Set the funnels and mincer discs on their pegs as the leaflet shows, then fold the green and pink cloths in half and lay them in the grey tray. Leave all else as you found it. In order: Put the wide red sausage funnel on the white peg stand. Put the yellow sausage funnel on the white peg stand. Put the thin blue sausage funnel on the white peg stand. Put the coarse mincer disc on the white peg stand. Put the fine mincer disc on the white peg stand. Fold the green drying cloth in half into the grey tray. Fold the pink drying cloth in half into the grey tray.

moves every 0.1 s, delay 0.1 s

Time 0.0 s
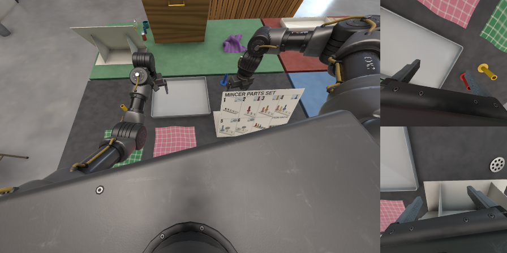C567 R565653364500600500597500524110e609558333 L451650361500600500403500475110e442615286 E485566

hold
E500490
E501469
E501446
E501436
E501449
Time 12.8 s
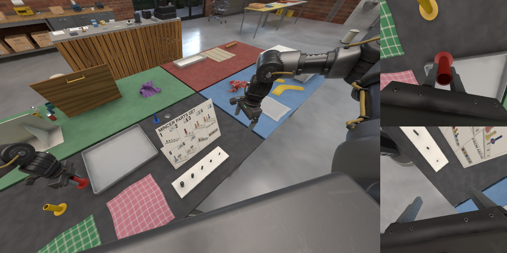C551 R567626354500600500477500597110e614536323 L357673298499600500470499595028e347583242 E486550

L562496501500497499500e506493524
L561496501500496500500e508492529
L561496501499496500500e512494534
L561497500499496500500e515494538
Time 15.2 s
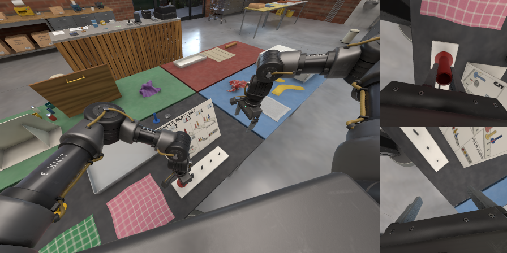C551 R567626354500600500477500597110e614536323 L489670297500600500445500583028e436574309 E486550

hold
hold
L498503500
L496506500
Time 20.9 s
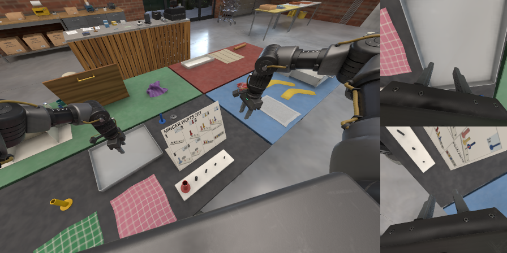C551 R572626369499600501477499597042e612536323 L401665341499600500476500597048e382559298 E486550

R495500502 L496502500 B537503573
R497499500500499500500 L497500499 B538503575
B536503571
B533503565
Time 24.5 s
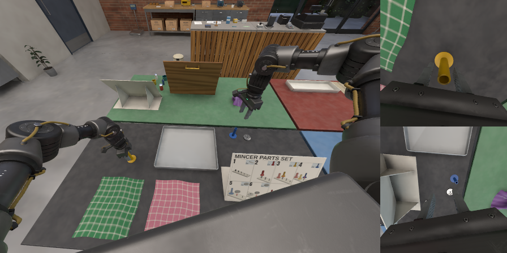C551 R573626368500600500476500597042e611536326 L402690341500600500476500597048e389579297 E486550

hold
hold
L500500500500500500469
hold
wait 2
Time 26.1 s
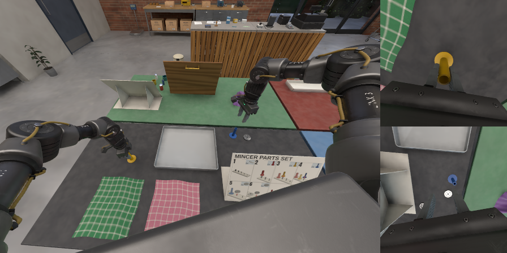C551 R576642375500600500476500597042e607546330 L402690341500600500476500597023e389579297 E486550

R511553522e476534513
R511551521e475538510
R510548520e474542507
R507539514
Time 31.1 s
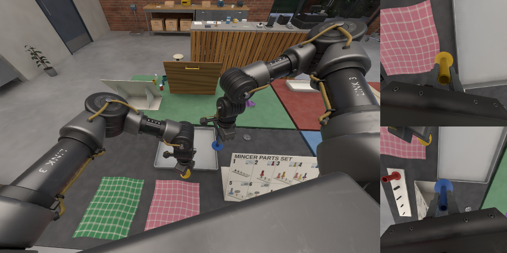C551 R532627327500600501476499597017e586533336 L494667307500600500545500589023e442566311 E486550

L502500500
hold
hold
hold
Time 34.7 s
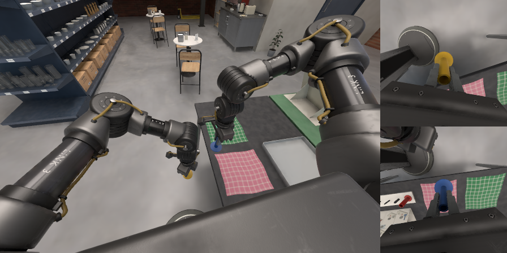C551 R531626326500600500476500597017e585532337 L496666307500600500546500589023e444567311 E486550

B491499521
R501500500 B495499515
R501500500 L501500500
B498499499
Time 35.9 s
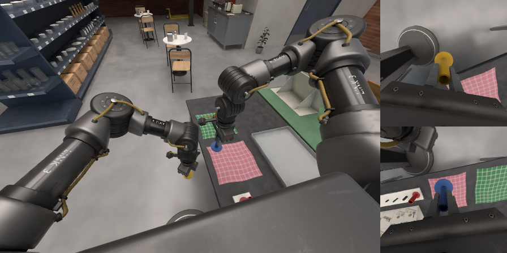C551 R531627325500600500476500597017e585532336 L497666306500600500546500589023e445566310 E486550

L501499499 B474502415
B473502412
R500499499500501500500 B471502409
R500499499 B471503409
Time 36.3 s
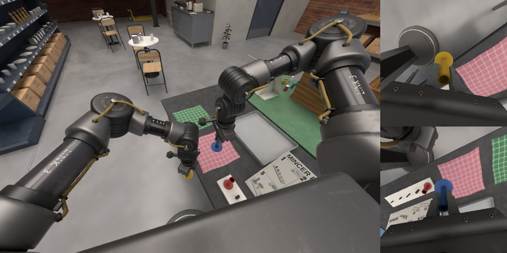C551 R532627325500600500476500597017e585532336 L497666307500600500546500589023e445567310 E486550

B471503408
B471503411
B472503415
B474503420
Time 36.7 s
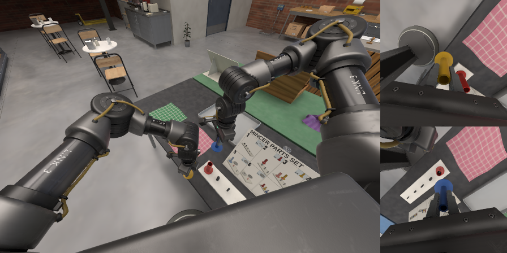C551 R532626325500600500477500597017e586532336 L497666307500600500546500589023e445566310 E486550

R498500500 B476503426
B478502435
B480502443
L498500500 B483502452
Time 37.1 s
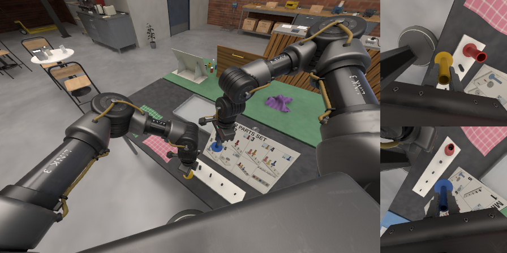C551 R532626325500600500477500597017e585532336 L497666307500600500546500589023e444567310 E486550

R498500500 B486502460
R498500501 B490501472
B493501482
L498500501 B497501492
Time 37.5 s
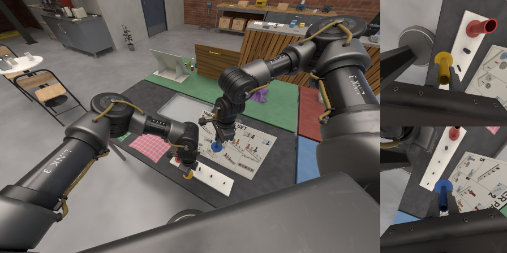C551 R531626325500600500477500597017e585532337 L497666307500600500546500589023e444567311 E486550

R497500501500499499500 L497500501
hold
hold
hold
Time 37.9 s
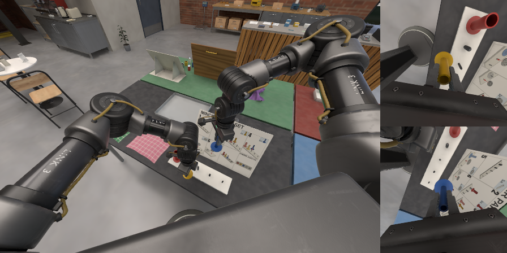C551 R531626325500600500476500597017e585532336 L496666307500600500546500589023e444566310 E486550

L501500499
hold
hold
hold
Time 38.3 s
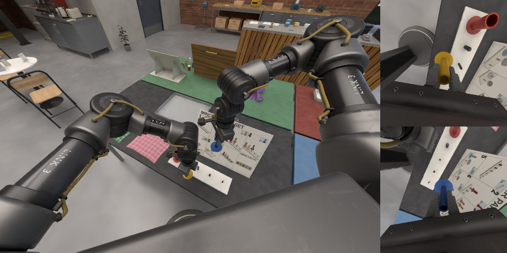C551 R531626325500600500476500597017e584532337 L496666307500600500546500589023e444567310 E486550

L499500506
L499499514
L499499527500501500500
L499500537e497506499
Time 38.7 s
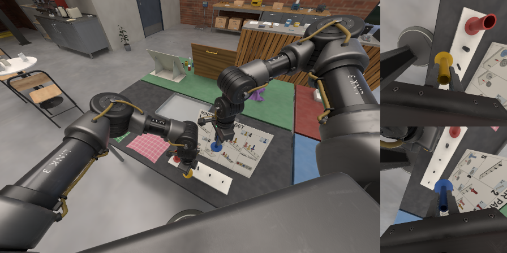C551 R531626325500600500476500597017e585532337 L496666309500600500546500589023e444566310 E486550

L498504543501502500500
L497509541
L498511530
L500511516500501499500
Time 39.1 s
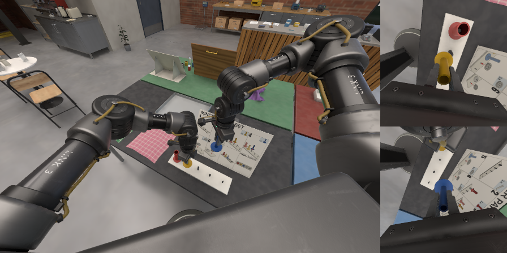C551 R531626325500600500476500597017e585532336 L496668324500600500548500588023e445569310 E486550

L500507506
hold
hold
hold
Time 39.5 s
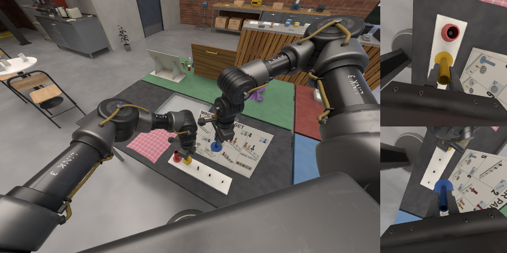C551 R531626325500600500476500597017e584532337 L496671329500600500549500587023e447571309 E486550

L500500500
L500502500
L500506500
L500509500e501512498
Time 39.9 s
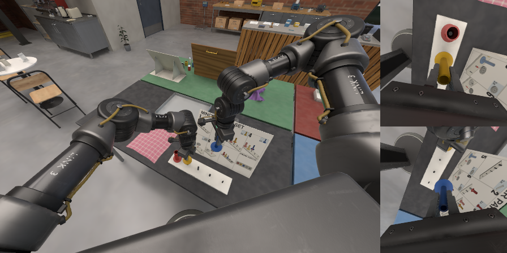C551 R531626325500600500476500597017e585532336 L496671329500600500549500587023e447571309 E486550

L499510501e499515497
L499512501
L499516500
L500519499
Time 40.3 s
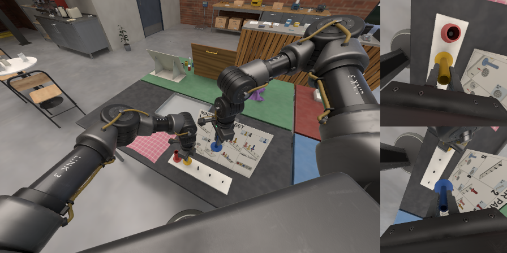C551 R531626325500600500476500597017e585532336 L495675329500600500549500587023e447576308 E486550

L500520500e504520494
L501519500e504521493
L500516500
L500511500
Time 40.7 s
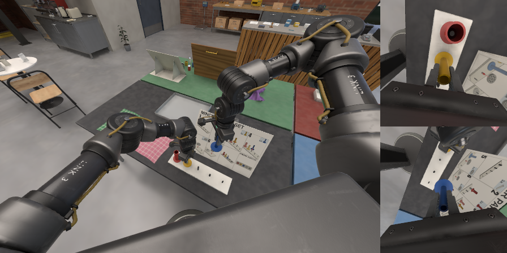C551 R531626325500600500476500597017e584532337 L495683329500600500549500587023e448583306 E486550

hold
L500501500
hold
hold
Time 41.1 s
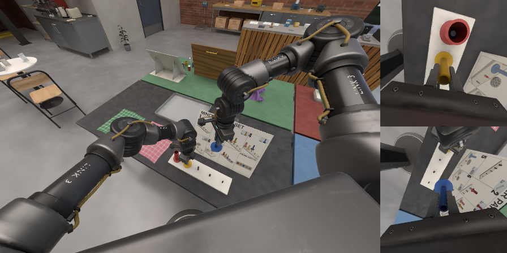C551 R531627325500600500476500597017e584532337 L496686329500600500549500587023e449585305 E486550

L500500500500500500519
hold
hold
hold
hold
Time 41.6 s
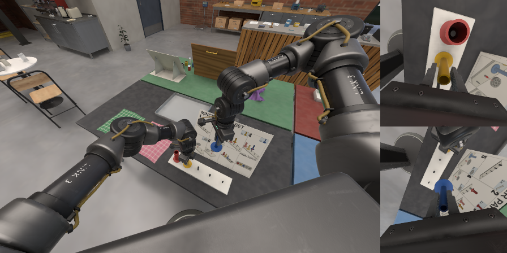C551 R531627325500600500476500597017e585532337 L496686329500600500549500587042e449585305 E486550

hold
L499499499
L499493500
L499483500
L497468499
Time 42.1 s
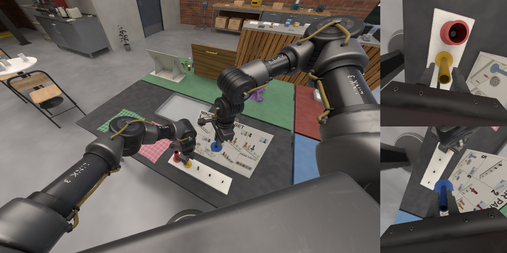C551 R531627325500600500476500597017e584532337 L495684329500600500549500587042e449585305 E486550

R499501500 L492457496500499500500
R497506499500501500500 L476458492500495500500
R493514497500503500500 L461468487500491500500
R487527495500506500500 L449481484499488500500e443486502
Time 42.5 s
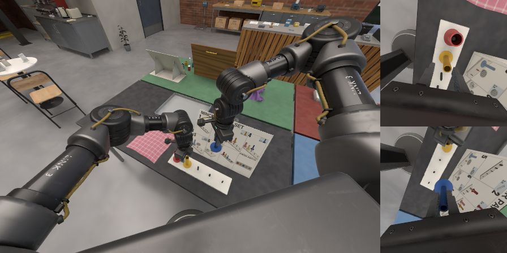C551 R530628325500600500477500597017e583533337 L489669327500600501546499589042e440576309 E486550

R481538494500509500500 L445489482499487500500e445484499
R478546494500511500500 L444492481499487500500e447484496
R478549493501511500500 L445493481499487500500e445489491
R479549492501511500500 L446493481499487500500e446493487
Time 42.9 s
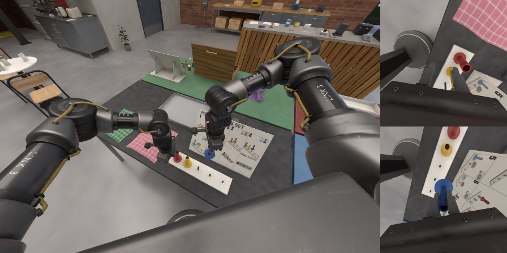C551 R524643323501600499490501599017e575544341 L469664320501600501530499596042e418569309 E486550

R479549492500511501500 L445493481500486501500
R479547493500511501500 L445492481500486500500
R482545494501510501500 L445493481499487500500
R487535495501508500500 L445493481499487500500
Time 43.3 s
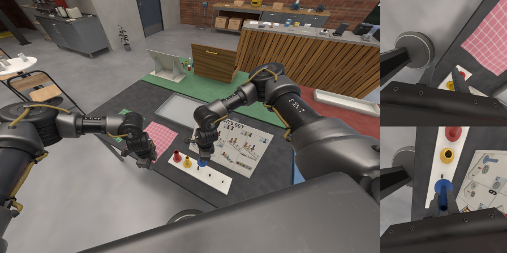C551 R515663321500600500505500600017e564561342 L447661313500600501511499599042e396567303 E486550

R492523497500505500500 L445493481499487500500
R497510499 L446492481500487500500e452490466
R500504499500501500500e498500500 L446493481500487501500e454489464
L448499482500487501500e458493462
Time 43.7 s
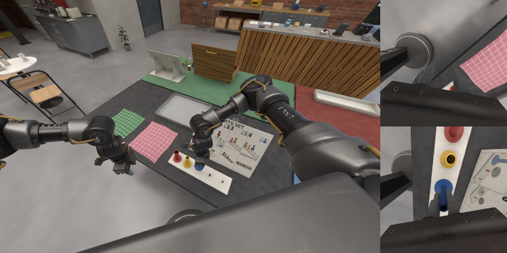C551 R512671320500600500511500599017e560571341 L425658306501600500493500600042e375564290 E486550

L451505483499488500500
L462509487499490500500
L477510492500494500500
L490507497
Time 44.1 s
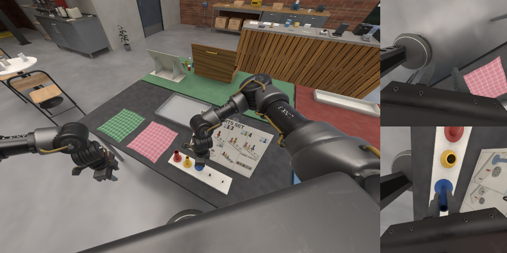C551 R512671320501600500511500599017e559570341 L408660301501600500478500598042e361563277 E486550

L497503499500499501500
hold
L500499500500500500500
hold
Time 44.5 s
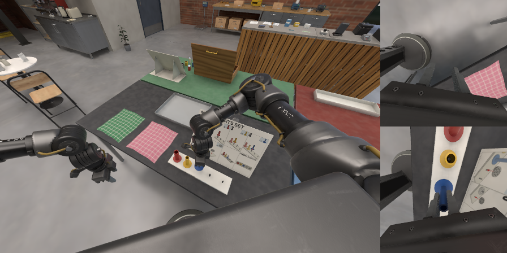C551 R512671319500600500511500599017e559570341 L406662300500600500476500597042e359564274 E486550

hold
R499504501
R500509501 L501500500
R500514501
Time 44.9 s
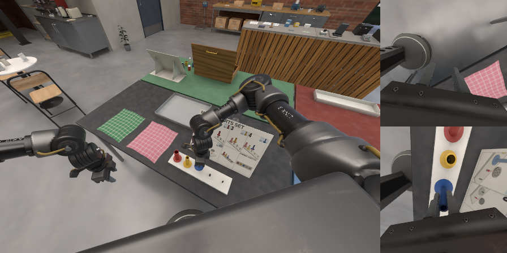C551 R512672320501600500511500599017e559570341 L406661300500600500477500597042e359564274 E486550

R500517501
R500521500
R501523499
R501522499
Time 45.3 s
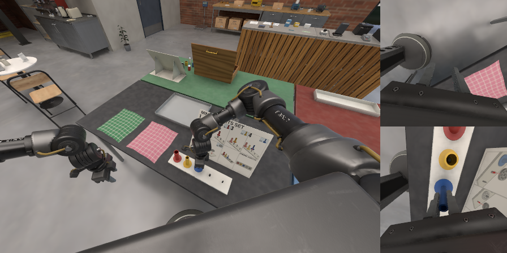C551 R512680320500600500511500599017e559575340 L406661300500600500477500597042e359564274 E486550

R501519499
R501512499
R501505499500500500500
hold
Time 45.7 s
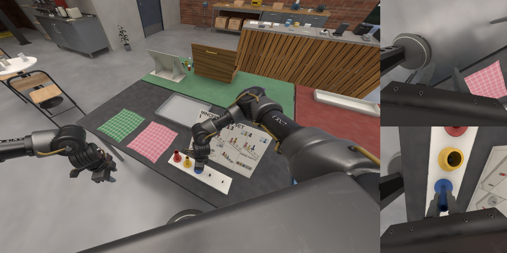C551 R512686320500600500511500599017e559581338 L406661300500600500477500597042e359564274 E486550

hold
R501499499
R501499499500500500540
R501499499500500500540
R501499499499500500540
R501499499499500500540
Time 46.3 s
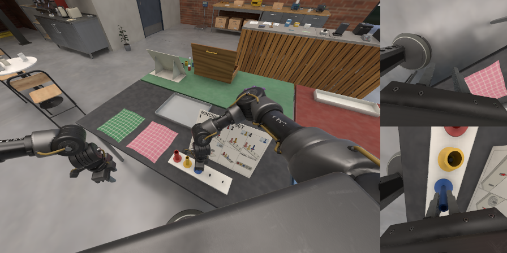C551 R512686320500600500511500599025e559581338 L406661300500600500477500597042e359564274 E486550

R499499500500500500540
R499500500500500500538
hold
hold
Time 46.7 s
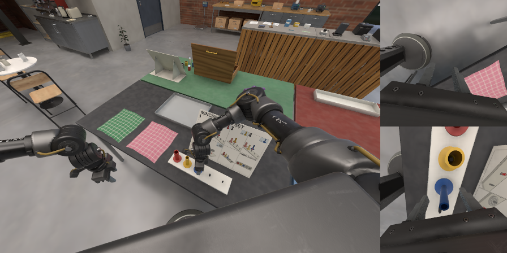C551 R512686320500600500511500599083e559581338 L406661300500600500477500597042e359564274 E486550

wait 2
R500495500
R500487500
R500473500e499477506
R501457500
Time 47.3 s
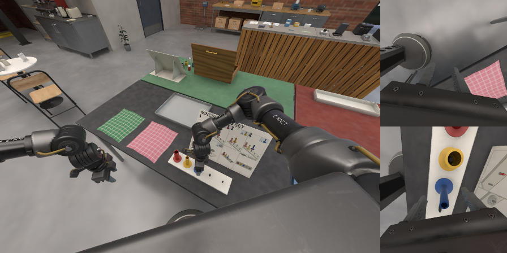C551 R512684320500600500511500599085e559580339 L406661300500600500477500597042e359564274 E486550

R500445501
R500440500
R502440501
R505440503e507449503 Le500500500
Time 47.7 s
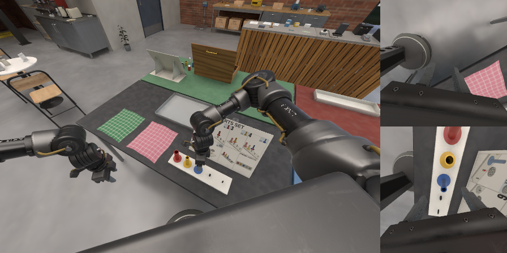C551 R512664320500600500511500599085e560565342 L406662300500600500477500597042e359564274 E486550

R510441508
R517444515
R526452522500499499500
R535463529500497499500
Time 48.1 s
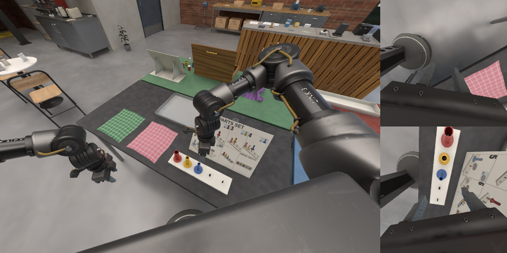C551 R516641323500600500511500599085e567545342 L406662300500600500477500597042e359564274 E486550

R541474534500496500500
R544485537499496500500
R547493539500496500500e548494485
R547498539500496500500e541498485
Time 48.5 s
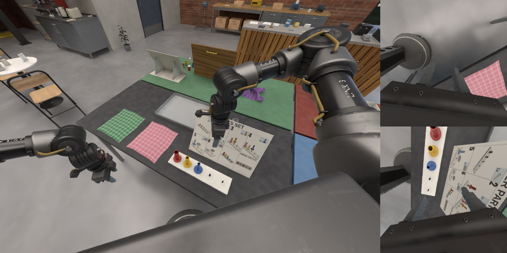C551 R531630336500600500507500600085e586537337 L406662300500600500477500597042e359564274 E486550

R547499539500496500500e537500485
R548500537500496499500e532502486
R549500536501496499500e529502486
R550500534501496500500e526501486
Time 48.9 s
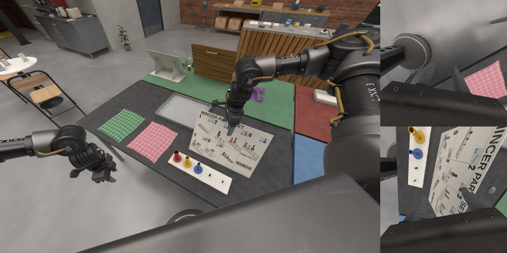C551 R550629351500600499501501600085e602536331 L406662300500600500477500597042e359564274 E486550

R551500532501496500500
R553499531500496500500
R555500527500496499500
R556501523500496499500
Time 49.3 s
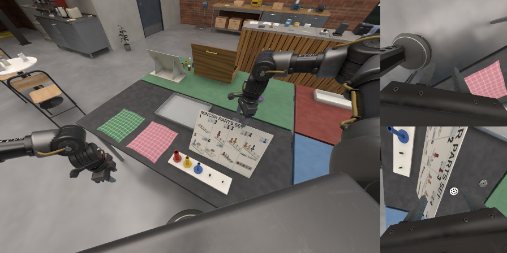C551 R570629364500600500496500600085e612537325 L406661300500600500477500597042e359564274 E486550

R555509520501496500500
R551521517501496500500e511510494
R543536513501496500500e507521498
R532547510501496499500e501529503
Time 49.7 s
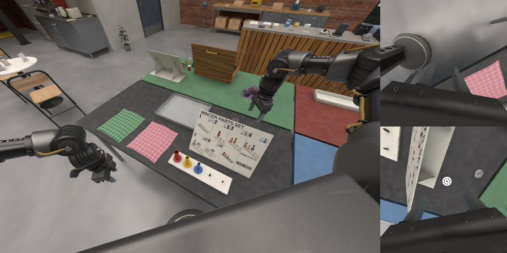C551 R592633372499600500490500600085e618540322 L406662300500600500477500597042e359564274 E486550

R521556506500496499500e497536506
R512560504500495500500e491535508
R505561502501495500500
R501561501501496500500
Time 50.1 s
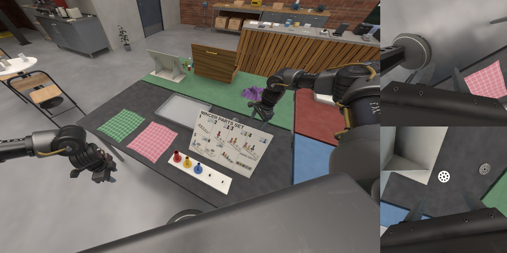C551 R602653374500600499485501599085e617553324 L406662300500600500477500597042e359564274 E486550

R499561500501496500500e484543507
R498561500501496500500e481545506
R498553499500497500500
R497539499500498500500
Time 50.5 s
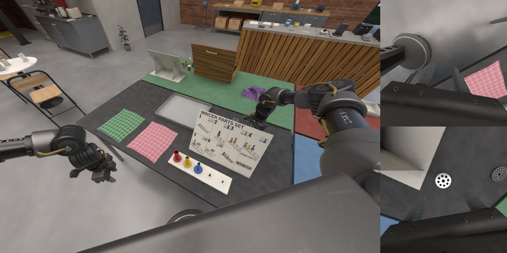C551 R603677375500600500479500598085e610568327 L406661300500600500477500597042e359564274 E486550

R498522500501498500500
R498509500501499500500
hold
hold
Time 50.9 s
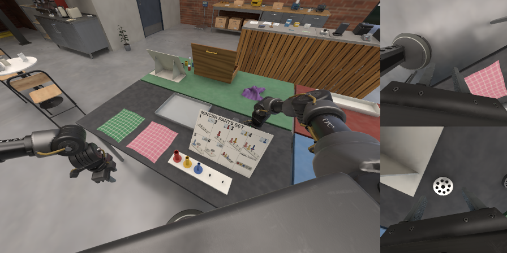C551 R603688375500600500476500597085e606577327 L406662300500600500477500597042e359564274 E486550

hold
R499506499
R499513499
R498524498
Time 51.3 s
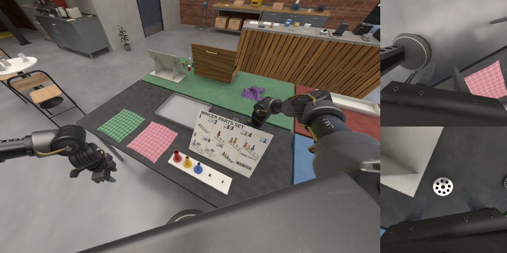C551 R602688375500600500477500597085e605577327 L406661300500600500477500597042e359564274 E486550

R498529499
R499527499
R499519500
R499510500
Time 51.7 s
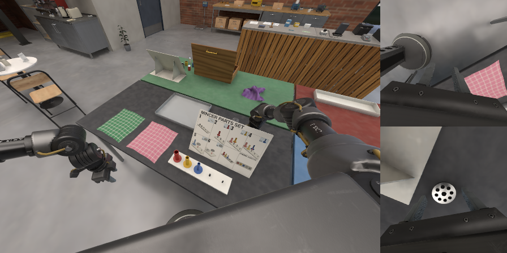C551 R602698374500600500477500597085e599586327 L406661300500600500477500597042e359564274 E486550

hold
hold
hold
hold
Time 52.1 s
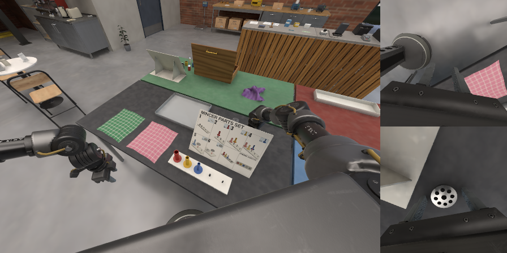C551 R602701374500600500477500597085e598589327 L406661300500600500477500597042e359564274 E486550

R500500500500500500460
R500500500500500500460
R500500500500500500460
R500500500500500500460
R500500500500500500460
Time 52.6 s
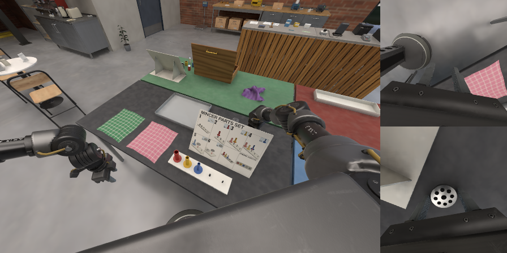C551 R602701374500600500477500597061e597589327 L406661300500600500477500597042e359564274 E486550

R500500500500500500490
R500498500500500500490
R500491500500500500490
R500481500
R500465499
